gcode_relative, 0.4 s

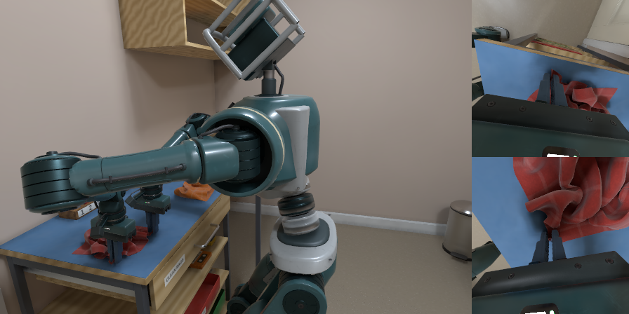R 416 4 815, 7 0 -100, 100 0 7, 8. L 429 174 815, 8 -1 -100, 100 1 8, 5. Base. Camera -111 754 1303, 28 -92 -27, -96 -29 -2

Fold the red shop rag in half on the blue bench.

T1 G91 G1 X0.1 Y0.5 Z0.9 A0.0 B0.0 C0.0 S4.5
T2 G91 G1 X-0.2 Y0.4 Z1.2 A0.0 B0.0 C0.0 S0.3
